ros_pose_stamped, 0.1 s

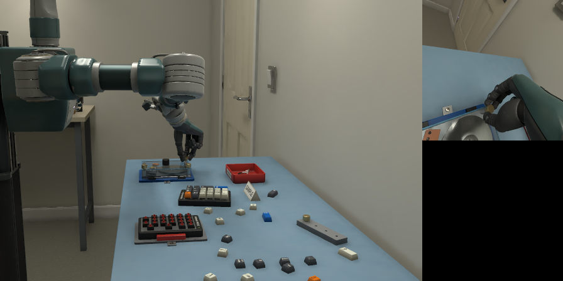R 440 152 903, 0 0 -100, 70 71 0, 10, tips 15 33 125, 24 57 126, 7 59 126, -10 40 66, -21 39 60. Base. Camera 297 -1285 1246, 15 97 -20, 99 -15 1
pose: {position: {x: 0.4398, y: 0.1521, z: 0.9034}, orientation: {x: 0.378, y: 0.926, z: 0.000, w: 0.001}}
gripper: {position: 0.0098}
thumb: {thumb_x: 0.0155, thumb_y: 0.0331, thumb_z: 0.1249}
index: {index_x: 0.0242, index_y: 0.0572, index_z: 0.1259}
middle: {middle_x: 0.0067, middle_y: 0.0587, middle_z: 0.1257}
ring: {ring_x: -0.0097, ring_y: 0.0396, ring_z: 0.0664}
little: {little_x: -0.0209, little_y: 0.0388, little_z: 0.0600}
base: {forward: 0.0000, left: 0.0000, turn_left: 0.000}

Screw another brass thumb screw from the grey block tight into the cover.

pose: {position: {x: 0.4396, y: 0.1520, z: 0.9029}, orientation: {x: 0.443, y: 0.896, z: 0.000, w: 0.001}}
gripper: {position: 0.0000}
thumb: {thumb_x: 0.0154, thumb_y: 0.0375, thumb_z: 0.1229}
index: {index_x: 0.0232, index_y: 0.0553, index_z: 0.1244}
middle: {middle_x: 0.0062, middle_y: 0.0569, middle_z: 0.1242}
ring: {ring_x: -0.0098, ring_y: 0.0396, ring_z: 0.0661}
little: {little_x: -0.0208, little_y: 0.0392, little_z: 0.0590}
base: {forward: 0.0001, left: 0.0000, turn_left: 0.000}
